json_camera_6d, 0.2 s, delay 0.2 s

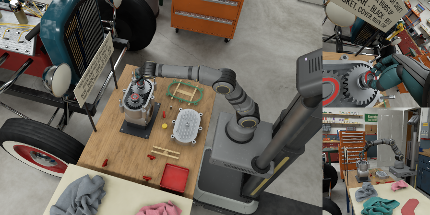R -105 -132 1338, -2 56 83, -40 -76 51, 18, tips 13 24 104, 20 55 105, 5 55 105. Base. Camera 2028, 1 -56 -83
{"arm": {"position": [-0.105, -0.132, 1.338], "rotation": [-0.915, 0.323, -0.243, -0.404, -0.761, 0.508], "gripper": 0.018, "thumb": [0.013, 0.024, 0.104], "index": [0.020, 0.055, 0.105], "middle": [0.005, 0.055, 0.105]}, "base": [0.000, 0.000, 0.000]}

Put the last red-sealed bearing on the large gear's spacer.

{"arm": {"position": [-0.105, -0.119, 1.356], "rotation": [-0.915, 0.327, -0.236, -0.403, -0.755, 0.517], "gripper": 0.020, "thumb": [0.013, 0.025, 0.104], "index": [0.020, 0.055, 0.106], "middle": [0.006, 0.055, 0.105]}, "base": [0.000, 0.000, 0.000]}
